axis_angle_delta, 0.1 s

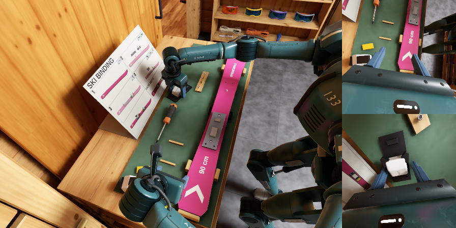R 615 -124 34, -4 -10 -99, -94 34 1, 67. L 463 318 169, -2 -61 -79, -100 4 0, 72. Base. Camera 338 536 745, 28 -57 -77, -93 -36 -7

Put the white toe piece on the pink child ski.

right position: 0.0 0.0 0.0; gripper: 2.7
left position: 0.0 0.0 0.0
base: 0.0 0.0 0.0
